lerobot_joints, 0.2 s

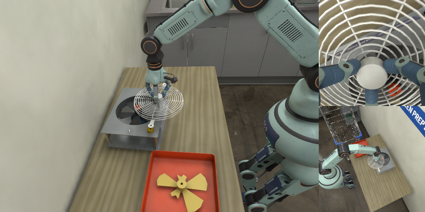R joints 7 37 83 1 55 -38, 563 -71 979, -1 1 -100, 87 50 -1, 33, tips 0 -24 145, 21 12 145, -22 12 145. Torso joints 303. Base. Camera 449 660 1563, 11 -75 -65, -99 -9 -7
{"j1.pos": 7.2, "j2.pos": 37.0, "j3.pos": 82.7, "j4.pos": 1.2, "j5.pos": 55.1, "j6.pos": -37.9, "grip.pos": 23, "thumb_x.pos": 0.0, "thumb_y.pos": -24.4, "thumb_z.pos": 145.3, "index_x.pos": 21.1, "index_y.pos": 12.3, "index_z.pos": 145.1, "middle_x.pos": -21.9, "middle_y.pos": 12.3, "middle_z.pos": 145.4, "t1.pos": 303.4, "forward.pos": 0.0, "left.pos": 0.0, "turn_left.pos": 0.0}

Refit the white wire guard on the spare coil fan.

{"j1.pos": 6.4, "j2.pos": 44.5, "j3.pos": 67.9, "j4.pos": 0.6, "j5.pos": 61.8, "j6.pos": -38.2, "grip.pos": 13, "thumb_x.pos": 0.0, "thumb_y.pos": -11.6, "thumb_z.pos": 139.6, "index_x.pos": 5.3, "index_y.pos": 3.3, "index_z.pos": 137.3, "middle_x.pos": -5.7, "middle_y.pos": 2.4, "middle_z.pos": 137.4, "t1.pos": 303.4, "forward.pos": 0.1, "left.pos": 0.0, "turn_left.pos": 0.0}
